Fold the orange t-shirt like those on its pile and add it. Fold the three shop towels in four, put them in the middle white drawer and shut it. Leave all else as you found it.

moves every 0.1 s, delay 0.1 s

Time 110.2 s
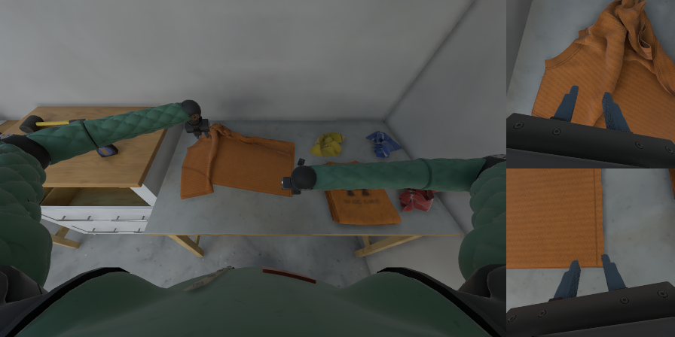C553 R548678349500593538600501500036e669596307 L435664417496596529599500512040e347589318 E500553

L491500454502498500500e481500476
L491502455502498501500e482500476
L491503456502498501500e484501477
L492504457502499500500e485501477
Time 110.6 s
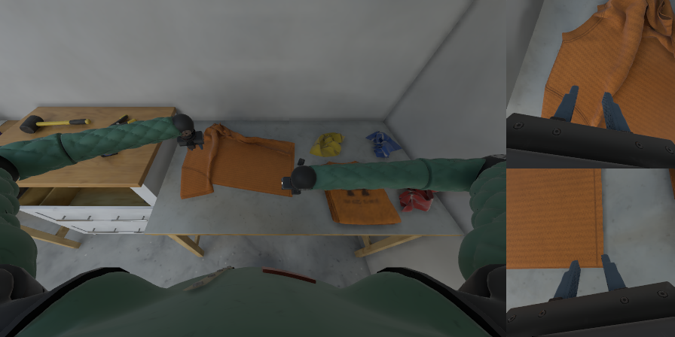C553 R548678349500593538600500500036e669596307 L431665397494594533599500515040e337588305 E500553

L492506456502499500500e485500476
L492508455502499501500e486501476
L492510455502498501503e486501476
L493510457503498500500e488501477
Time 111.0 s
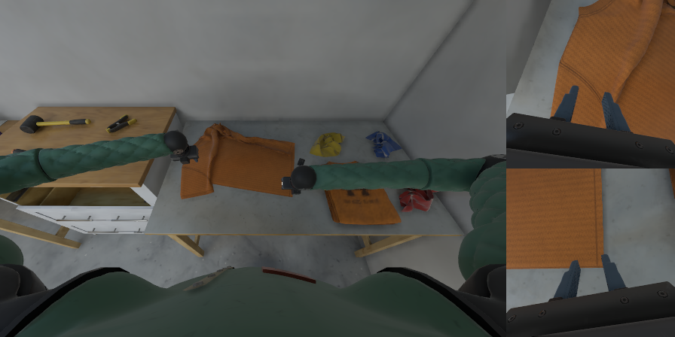C553 R548678349500593538600500500036e669596308 L428668378493593536599501517040e329587293 E500553

L493511457e489502476
L493512456502499501496e490502477
L493514455502498501495e491502478
L493514456503498500500e493501479
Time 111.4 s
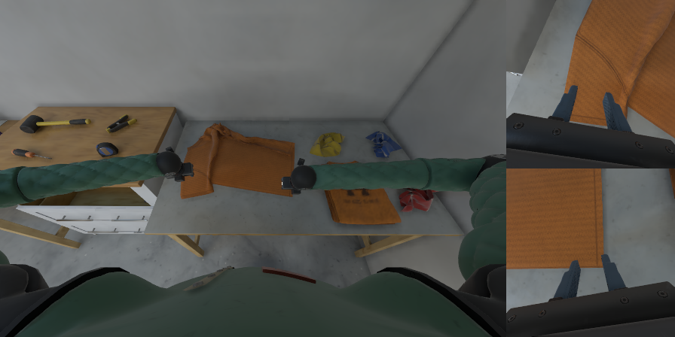C553 R548678349500593538600500500036e669596308 L424674360492592539598500519043e323587281 E500553

L495511467
L498505483
hold
hold
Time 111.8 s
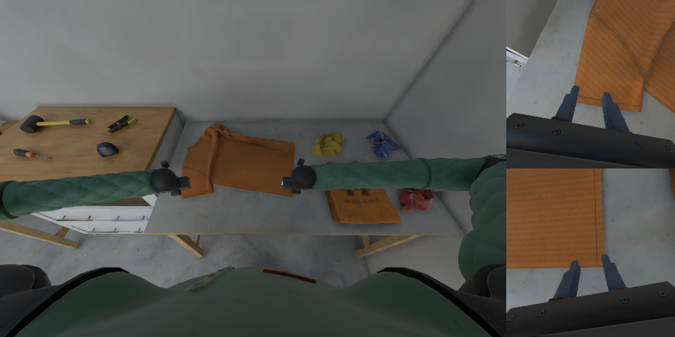C553 R549678350500593538600500500036e669596308 L422678349492591541598500521038e320587274 E500553

L501498500
hold
hold
hold
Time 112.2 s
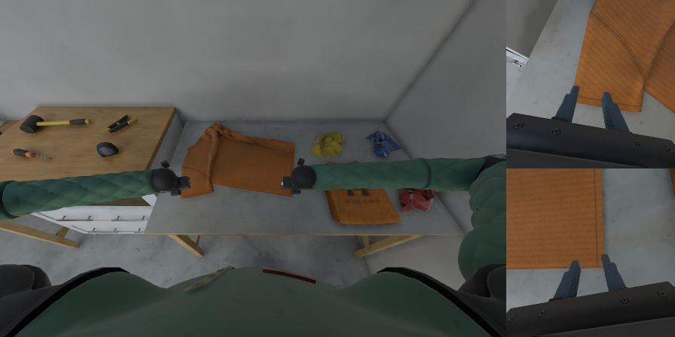C553 R548678349500593537600500500036e669596308 L422678349492591541598500521038e320586273 E500553

hold
hold
L503499500
hold
hold
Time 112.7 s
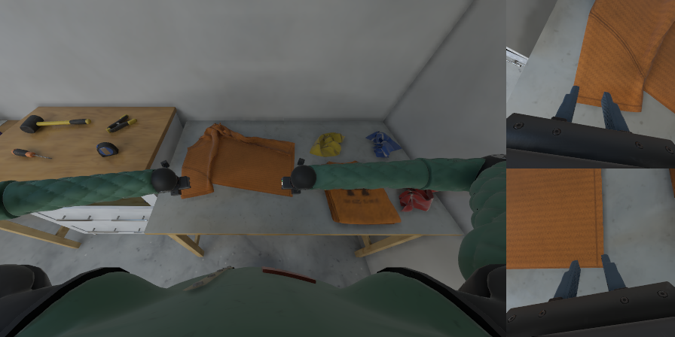C553 R548678349500593538600500500036e669596308 L422678349492591541598500521038e320587274 E500553

hold
R500509497502504499500 L500509496503506501500
R500518496504508499500 L499519493506512501500
R499520496505510500500 L499521492507515501500
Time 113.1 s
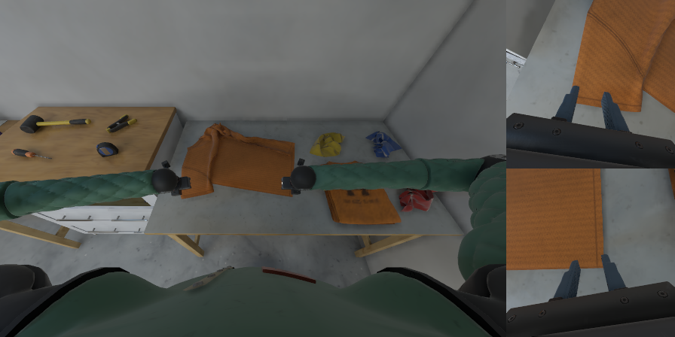C553 R548680349501592538600500497036e668598308 L423679349492590543598500517038e320587273 E500553

R499518497505509500500 L499517493507514500500
R499515497504507500500 L499514495505511500500
R501512498503505500500 L500511497503507500500
R501510499 L502508499502503500500
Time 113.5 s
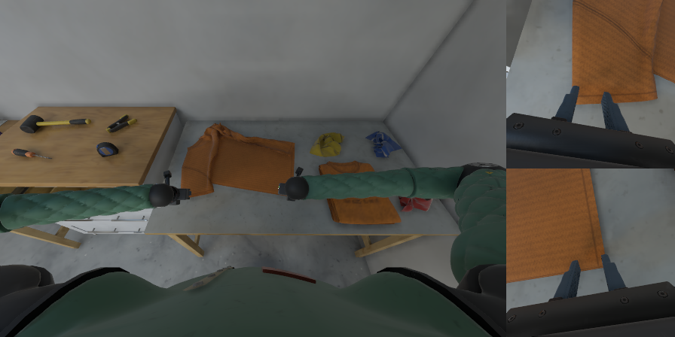C553 R548688348507590544599500484036e665606308 L422688346501586551600500498038e319588268 E500553

R501507500500500500497 L501506499501501500497
R501504499500500500500 L501504500
hold
R500501499 L500501499
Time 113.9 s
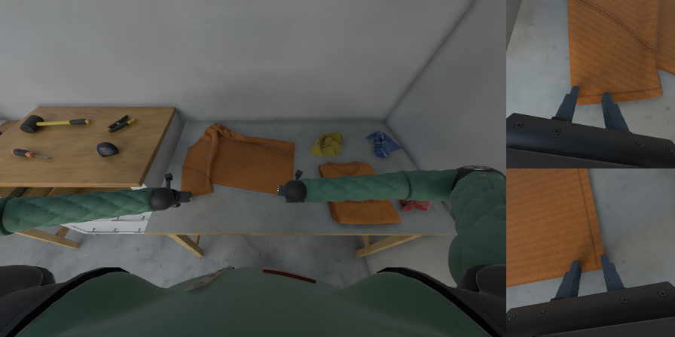C553 R548691348508589545598500482033e663608308 L422691346503585553600500494038e319589268 E500553

R500501499500500500493 L500501499500500501490
R501501499
hold
hold
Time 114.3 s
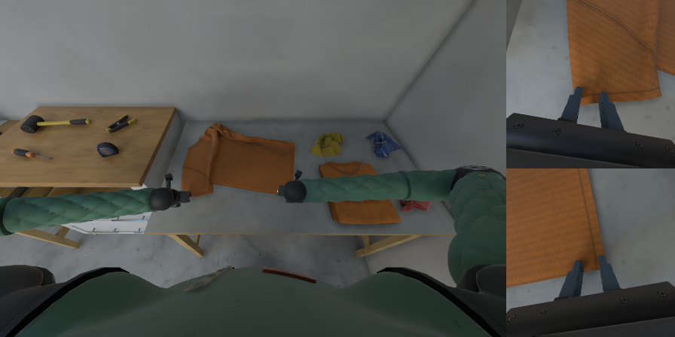C553 R548691349508589545598500482026e663608308 L422691347503585553600500494028e319589268 E500553

R501501499500500500495 L500501500499499500494
hold
L500501499500500501500
R501501499499500501494 L500501499500500501494
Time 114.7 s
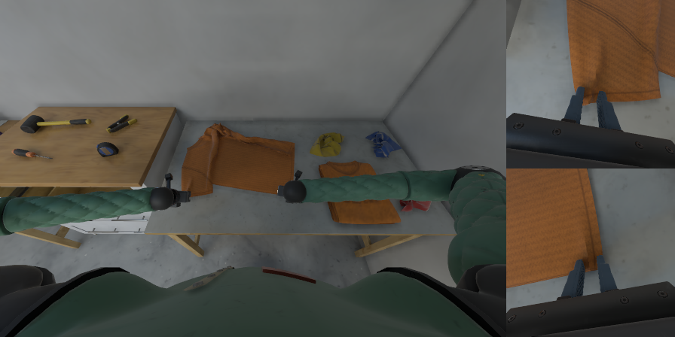C553 R548691349508589545598500482021e663608308 L422691347503585553600499495022e319589268 E500553

hold
hold
R501501499500500500500
R501501499500500500494 L500501500500500501494
hold
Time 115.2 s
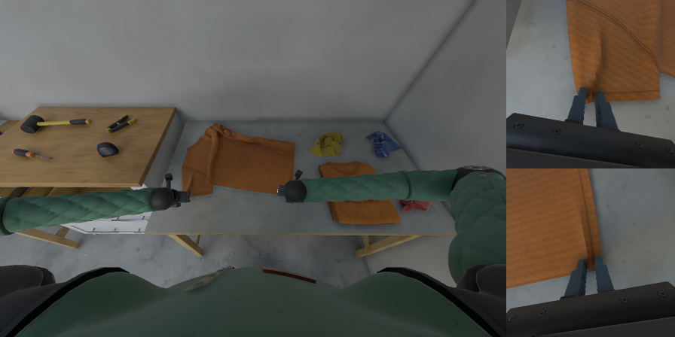C553 R548691349508589545598500482016e663608308 L422691347503585553600500494016e319589268 E500553

hold
hold
R501501499500500500497 L499501500500500500497
L499501500500500500497
R501501499500500500503
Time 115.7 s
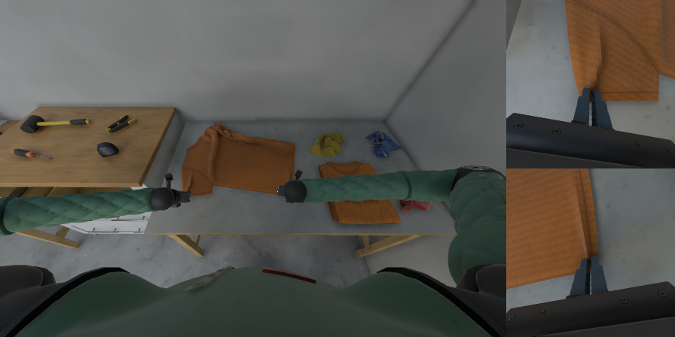C553 R548691349508589545598500482005e663608308 L422691347503585553600500494006e319589268 E500553

L500501499
R501501499500500500495 L500501499499499501495
hold
hold
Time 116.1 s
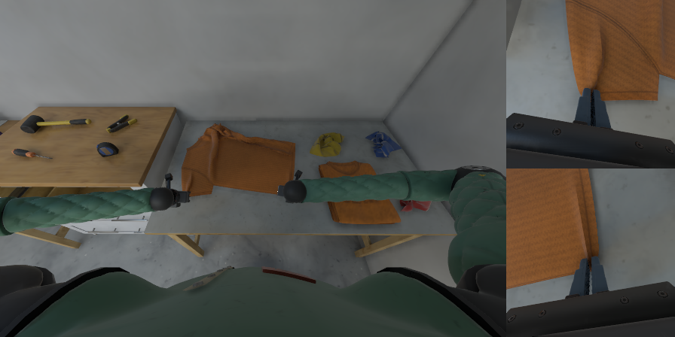C553 R548691349508589545598500482006e663608308 L422691347503585553600500494003e319589268 E500553

L500501499500500500500
hold
hold
hold
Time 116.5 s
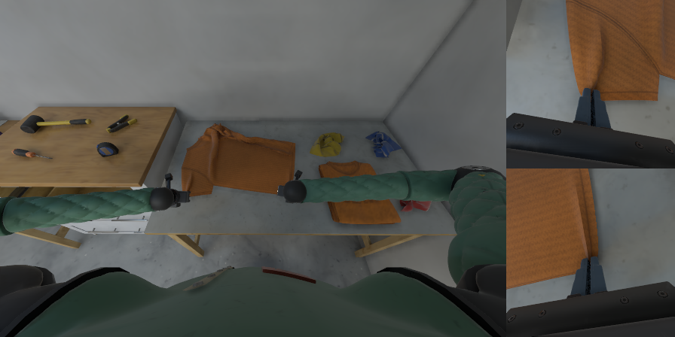C553 R548691349508589545598500482003e663608308 L422691347503585553600500494003e319589268 E500553

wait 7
R508496498498499500500 L508497493495498501500
R514493497497497501500 L515493486489496501500
R516494497497497501500 L519493483488495501500e507504521
R516496497497497500500 L519494482489496500500
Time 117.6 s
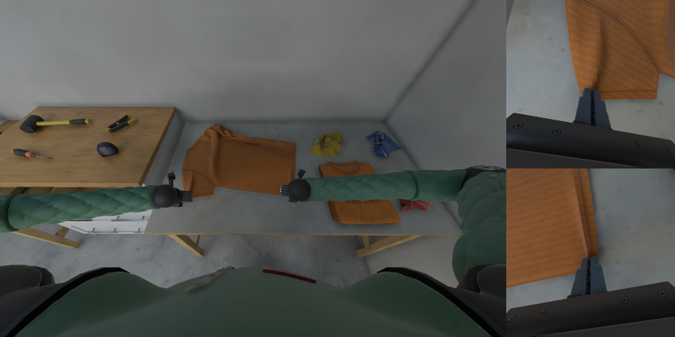C553 R552690348506590543599500485003e667605306 L426689343501589545600500498003e320590270 E500553

R515497496498497500500 L519497482490496500500
R514498496498497500500 L518499481490496500500
R514499497498498500500 L518499480490496500500
R514499498498498500500 L517499481491496499500
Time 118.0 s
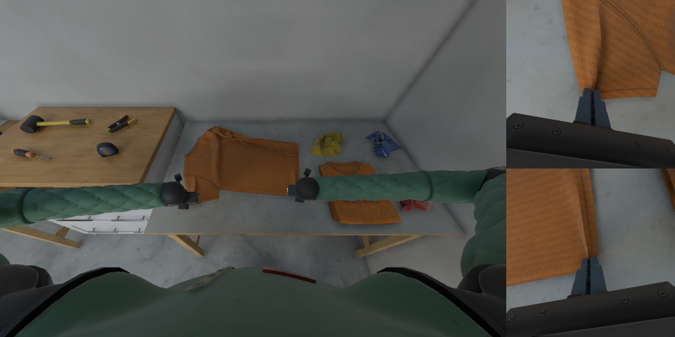C553 R557689347505592540599500489003e671601301 L434689335499595531600500504003e323593277 E500553

R513499497498497501500 L519499481491496499500
R513499496498497501500 L518499482491496500500
R513499496498497500500 L518499482492496500500
R512499496499497500500 L518499481493495499500e511509516
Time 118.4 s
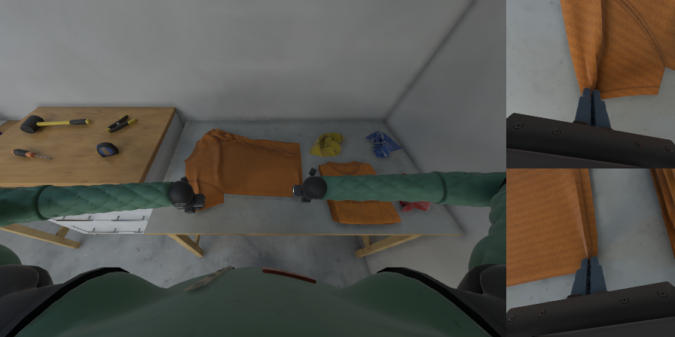C553 R563689346502593537600500493003e676597297 L441689327498598518599500510003e327598282 E500553

R511499495499497500500 L518499481493495499500
R512499493498497500500 L517499482493495499500
R512499493498497500500 L517499482494495499500
R510499493499497500500e505491495 L516499483495496499500
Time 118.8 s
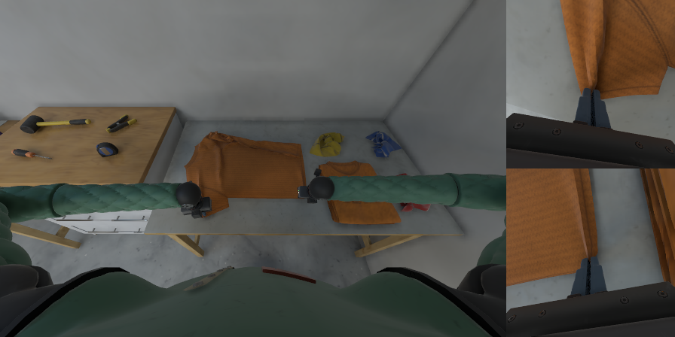C553 R568689344501594535600500497003e680593292 L449689320499600508598500518003e330602287 E500553

R506499495499498500500 L510499489496498499500
R502499498 L504499496
hold
hold
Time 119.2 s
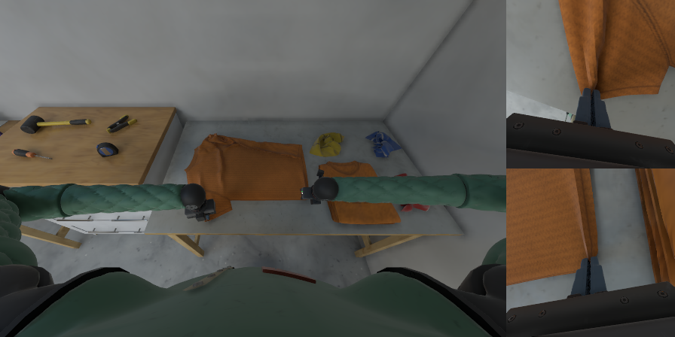C553 R570689342500594534600501499003e682590290 L452689316499600503598500520003e333605290 E500553

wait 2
R501499499 L499500498
hold
L499499499
hold
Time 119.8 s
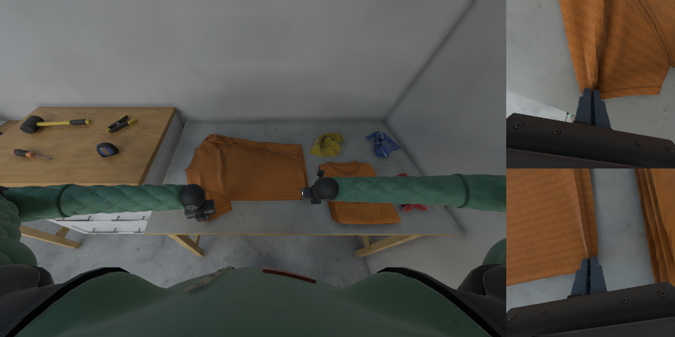C553 R570689342500594534600501499003e682590289 L452689316499600503598500520003e333605289 E500553

hold
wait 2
R500493500 L500486501
R500487501498500500500 L499473504
R500485502 L499469507
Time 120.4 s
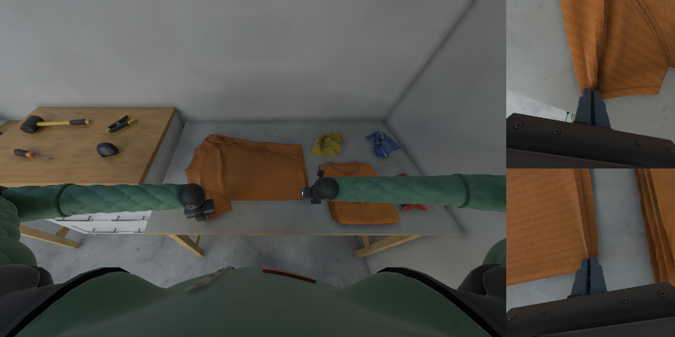C553 R570688343500594534600501499003e682590289 L452687316500600503598500520003e332604289 E500553

R500486503497500499500 L500470509
R501487505496500499500 L500472511
R500487507495500500500 L499473514499499500500e501485512
R500488507494500500500 L499475518498499500500e502486513
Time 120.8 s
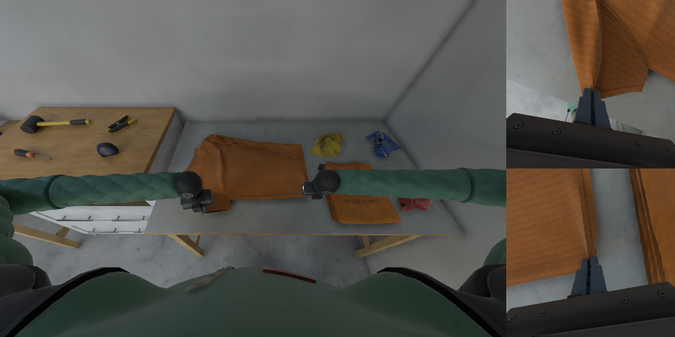C553 R571683345500596530600500499003e682587291 L452674321500600503598500520003e331599291 E500553

R500488508494499500500 L499476522497500501500
R500489508493500500500 L499479522497500500500
R500490509492500500500 L499480523496500500500
R500491510492500500500 L498481525495500500500
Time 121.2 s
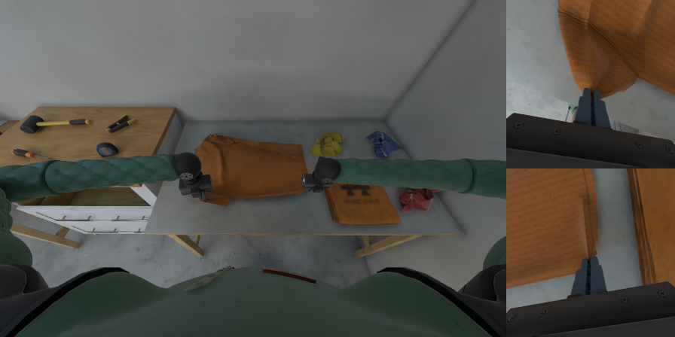C553 R571678348500598521600500499003e682584293 L452664330499600499598501520003e332593296 E500553

R499491510491500500500 L499483526495500500500
R500492511491500500500 L499486526495500500500
R500493511491500500500 L498488527495500500500
R500494511491500500500 L498489528494499500500e511495518
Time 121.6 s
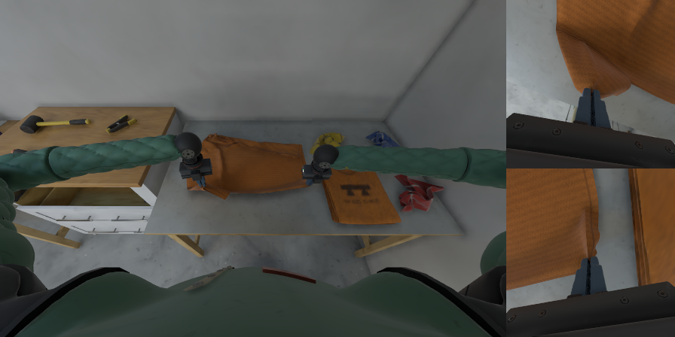C553 R571675353500600507600500499003e680581298 L451657341499600491598502520003e334590301 E500553

R500495511490499500500 L498490528492499501500e513495521
R500496511490499500500 L498492529492500501500
R500495512490500500500 L499494529492500500500
R500496512490500500500 L499496529492500500500
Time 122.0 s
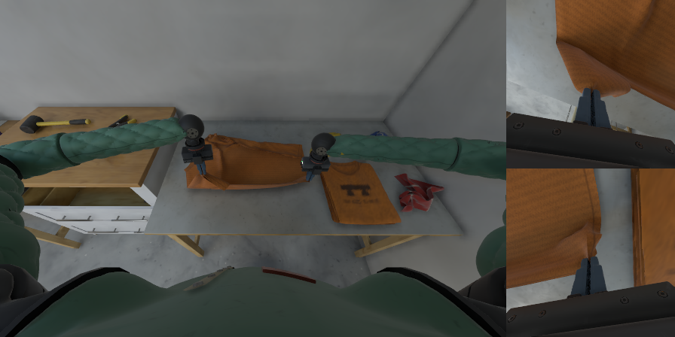C553 R571673358499600492600501500003e676580303 L450653354499598480598505520003e339588308 E500553

R500497512490500500500 L499497529492500500500
R500499512490500499500 L498499529492500500500
R501500512490500499500e484501521 L498501530492500500500
R500500511490500500500 L498502530492500500500
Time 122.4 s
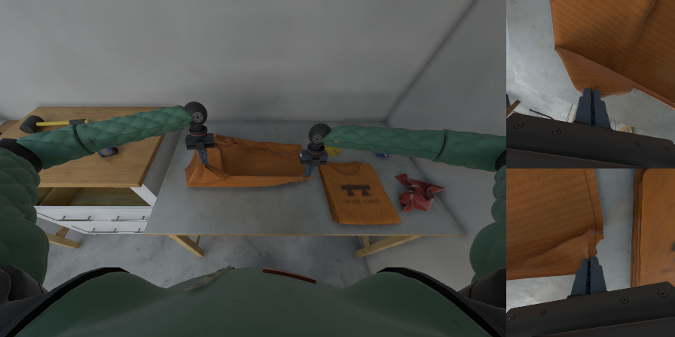C553 R571672364500597477600500499003e672581309 L450653367499595467598507519003e345589315 E500553

R500500512490500500500 L499503529492500501500e524503524
R500500512490500500500 L499504529492500501500e525503524
R500501511490500500500 L498506528492500500500e526506522
R500502511490499500500 L498509527492500500500e527508521
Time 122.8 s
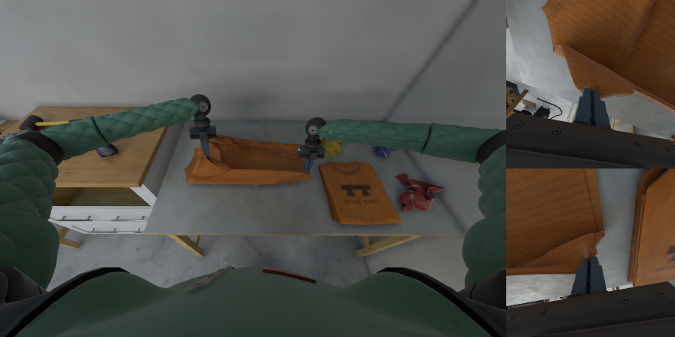C553 R571673369499592462600500499003e666581316 L449654380499590455598510518003e353590324 E500553

R500504511490499500500 L499512527492500500500
R500505510490500500500 L499514525493500501500e531504524
R500506510490500500500 L498515524493500501500e532497526
R500507509491500500500 L498516524493500500500e533499524
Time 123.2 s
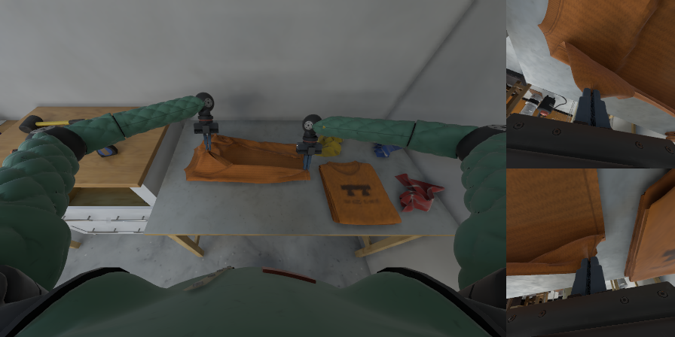C554 R571675374499585448600501499003e660584322 L449660392499583444598512517003e363592331 E500553

R500507508491500499500 L499519523493500500500e536501524
R500508507491499499500 L499522519494500500500e537500524
R499509506491499500500 L499523517494500500500e538506521
R499510505492500500500 L498524513495500501500
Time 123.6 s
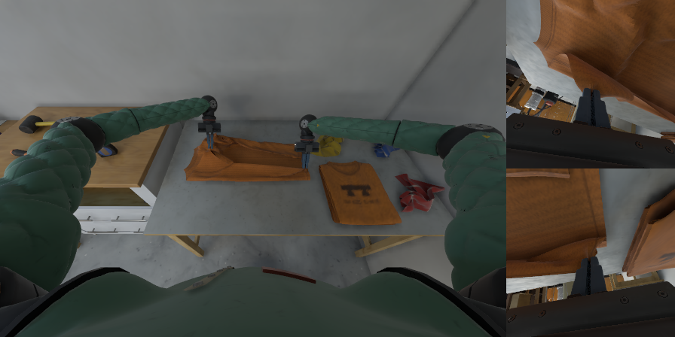C554 R571679378500577436600500500003e652588327 L448669402499576435598514515003e375590340 E500553

R500511503493500500500 L499527509496500501500
R500511502494500500500 L499528507497500500500
R499511501494500500500 L499528504498500500500
R500507500 L499517501
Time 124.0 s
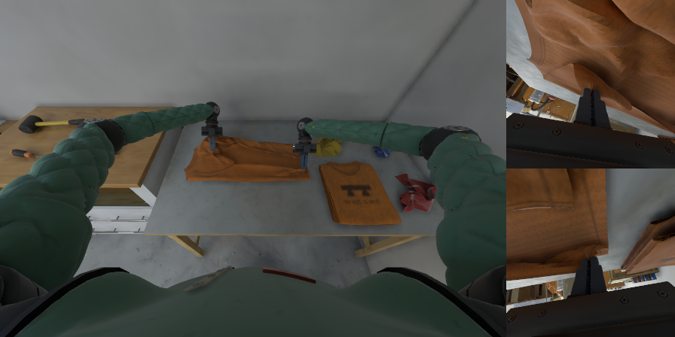C554 R571684380499569428600501499003e646593330 L448681407499571430598515514003e385596343 E500553

hold
hold
L499498498500500500500
hold
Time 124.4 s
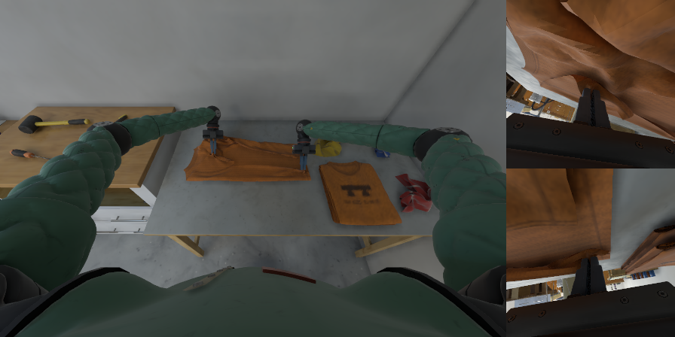C554 R571687380499567426600501499003e644594331 L448685408499571429598515514003e388599343 E500553

hold
hold
R499499501 L500499504
R499499502 L500499508
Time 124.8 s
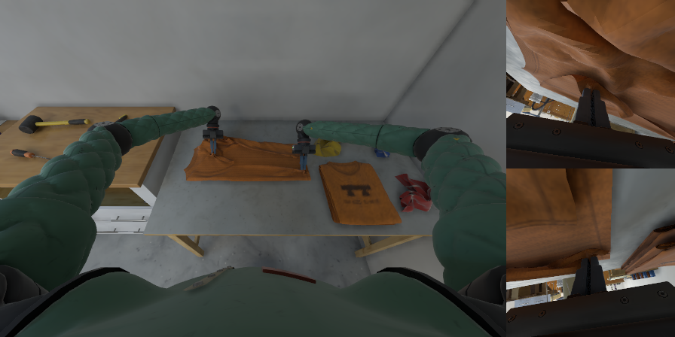C554 R571687380499567426600501499003e644594331 L448685408499571429598515514003e388599344 E500553

R500499503 L500498510
R500500504500500500515 L500498510500500500514
R499500505500500500504 L499499509500500500504
R499500506 L499499509500500500506
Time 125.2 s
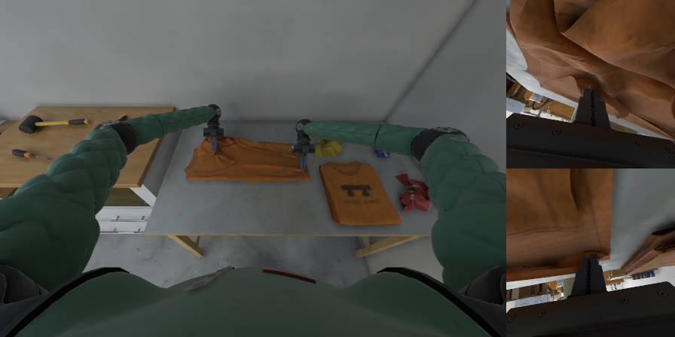C554 R571687382499567426600501499012e643595332 L448685412499570429598515514003e393599346 E500553

R500499507500500499495 L500499509
R500499509500500499506 L500499510501500501507e530501511
R500499511 L499498511
R499498513500499500507 L499497513
